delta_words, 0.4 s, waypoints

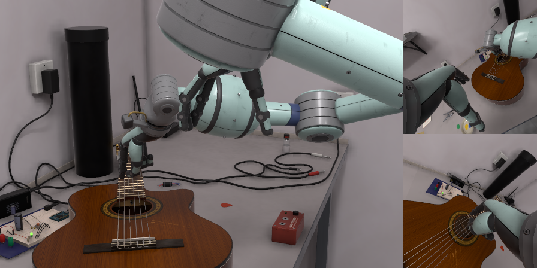R -134 413 1097, 2 100 -1, -56 2 83, 0, tips 22 68 108, 21 106 124, 5 35 69, -8 29 68. L 39 214 806, 0 100 0, 93 0 -36, 96, tips 15 12 123, 21 -106 124, 4 -106 125, -13 -107 122. Camera 593, 0 27 96, 100 0 0

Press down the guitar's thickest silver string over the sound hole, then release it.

R left 13 down 20 near 1 cw 3 tipleft 1 open 1t500500500i500500500m500504496r499503495 L right 1 up 1 away 1
